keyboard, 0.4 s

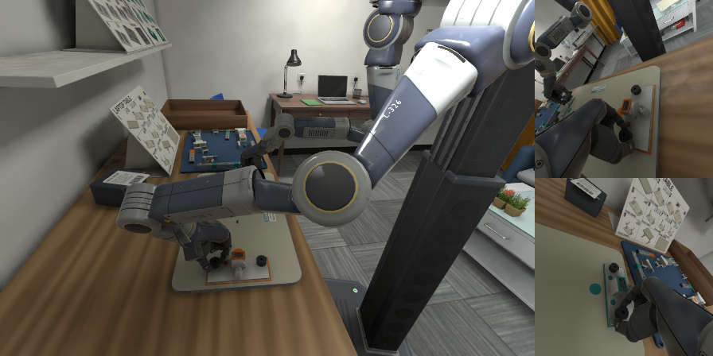R -39 463 811, 0 100 0, -89 0 45, 11, tips 16 29 124, 15 65 125, 7 45 63, -10 43 56, -22 42 51. L -96 464 390, 1 100 1, -71 1 -70, 10, tips 17 -30 124, 16 -64 125, 7 -45 63, -10 -43 56, -22 -42 51. Base. Camera 1298, 3 51 86, 100 -5 0

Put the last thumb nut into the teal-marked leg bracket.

R> z7 thumb 0 -5 1 index 0 7 1 L> z5 thumb 0 6 1 index 0 -5 1
